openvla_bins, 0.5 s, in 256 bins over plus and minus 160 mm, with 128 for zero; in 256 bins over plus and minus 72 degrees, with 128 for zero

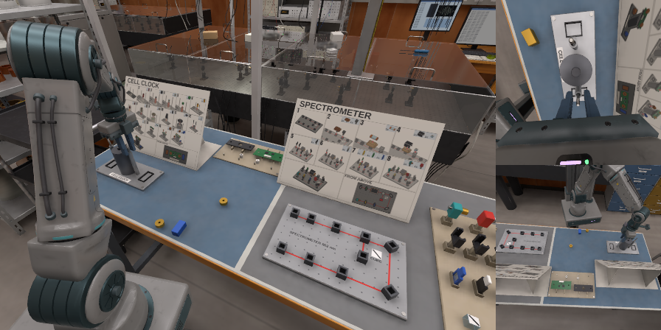R -414 -54 835, 1 79 62, 44 -56 70, 21. Base. Camera 595, -1 -78 -62

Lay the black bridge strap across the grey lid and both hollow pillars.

166 105 95 128 128 128 49 128 128 128
